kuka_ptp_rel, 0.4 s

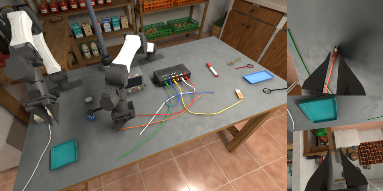R joints -2 -9 117 22 90 -2, 450 -312 153, 76 -2 -65, 0 100 -3, 19. L joints 42 61 40 62 102 113, 496 -103 18, 36 -5 -93, -89 28 -35, 21. Camera 872 -115 599, -63 26 -73, 44 90 -6

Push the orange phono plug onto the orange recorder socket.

L: PTP_REL {A1 0.03, A2 0.93, A3 -1.63, A4 0.89, A5 0.32, A6 0.00}
L: GRIP(14.6)
